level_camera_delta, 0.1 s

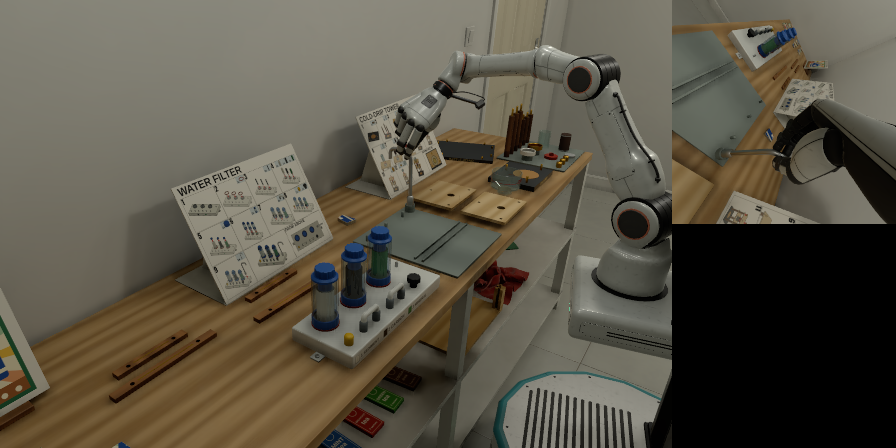R 219 530 1586, -34 90 25, -60 0 -80, 5, tips 22 53 176, 34 79 178, 10 79 178, -14 58 81, -31 58 74. Base. Camera 1517, 0 44 90, 100 0 0

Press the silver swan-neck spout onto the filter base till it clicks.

R499478493500502500495t504535485i496483493m498484492r500502498l500501498
